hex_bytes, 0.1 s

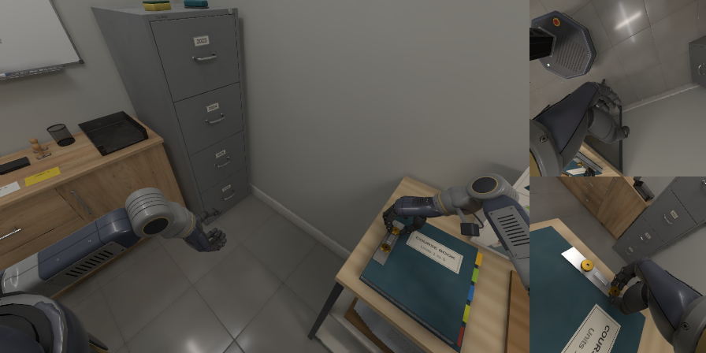R 401 549 377, 0 100 0, -86 0 52, 16, tips 16 31 124, 23 62 126, 6 62 125, -10 40 60, -21 40 54. L -136 494 362, 49 43 76, 17 -90 40, 47, tips 15 -16 124, 21 -78 125, 4 -78 125, -13 -78 122, -28 -80 109. Base. Camera 596, 0 66 75, 100 0 0

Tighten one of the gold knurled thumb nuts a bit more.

8028077FF7FE80485BFE37F37F480080080080080080080080180C7EE800800800800800800800800800832800800800800800800800800800800800800800800800800800800
